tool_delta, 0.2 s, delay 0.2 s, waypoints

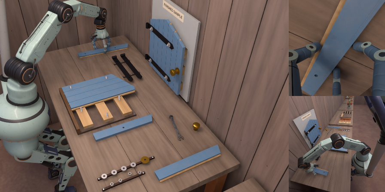R -264 1054 1732, 3 100 -6, -38 7 92, 75, tips 0 -46 146, 39 23 146, -40 23 146. Base. Camera 1070, 1 65 76, 100 -2 0

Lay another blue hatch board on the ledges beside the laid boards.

R500500501500501500476t500507500i488493500m512493500 B500500500
